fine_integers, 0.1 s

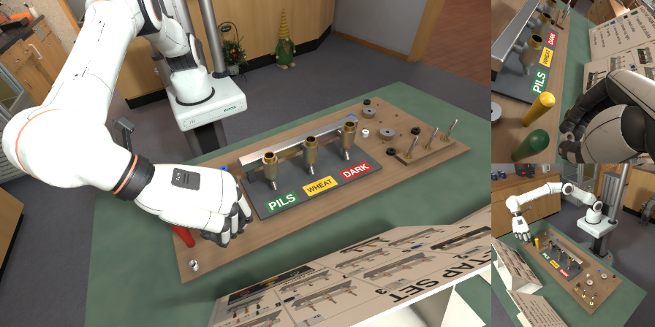R 752 -84 113, 1 0 -100, 29 96 0, 9, tips 21 50 177, 34 80 178, 9 81 178, -15 59 84, -31 58 76. Base. Camera 1016 -73 518, -69 17 -70, 36 92 -14
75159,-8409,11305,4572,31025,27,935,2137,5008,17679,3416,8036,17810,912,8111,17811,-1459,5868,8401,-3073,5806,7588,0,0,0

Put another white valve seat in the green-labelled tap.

73650,-6136,15717,4577,31089,29,0,2151,5535,17551,3346,7734,17710,900,7831,17704,-1399,5836,8430,-3014,5801,7577,-5,3,0
